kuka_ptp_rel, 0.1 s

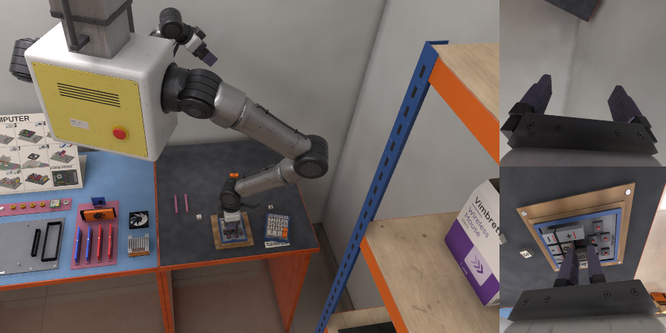R joints 22 60 -106 112 11 -51 -23, 119 -311 45, 0 0 -100, -91 -41 0, 18. L joints 45 -4 -45 115 30 -102 17, 456 -118 517, 42 -53 -74, 78 62 -1, 94. Torso joints 590. Base. Camera -838 -524 1298, 71 12 -70, 23 -97 7

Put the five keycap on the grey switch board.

R: GRIP(30.3)
